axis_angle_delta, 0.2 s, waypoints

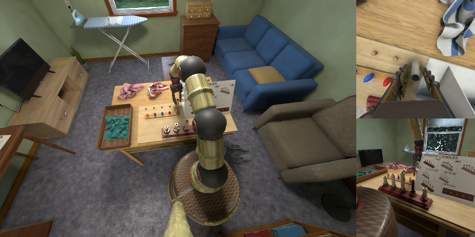R 662 -153 84, -16 0 -99, 0 -100 0, 41. Camera 41 159 925, 46 -23 -86, -45 -89 0

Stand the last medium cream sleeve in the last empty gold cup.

position: 0.0 0.0 0.0; gripper: 1.3
